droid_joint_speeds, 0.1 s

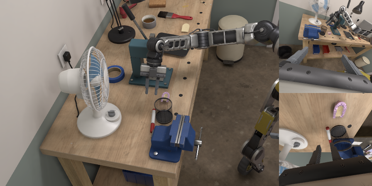R joints 42 60 -14 81 -104 88 -43, 523 -448 120, 44 26 -86, -68 72 -13, 30. L joints 45 48 -24 127 -81 68 -7, 379 72 240, 19 -87 -45, -95 -27 13, 110. Torso joints 415. Camera 1112 341 1147, -38 -58 -72, -76 64 -11

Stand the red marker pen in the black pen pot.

[-0.27, -0.12, 0.09, -0.02, -0.20, -0.11, -0.08, 0.73, 0.01, 0.00, 0.00, 0.01, -0.01, 0.00, 0.01, 0.00, -0.001]
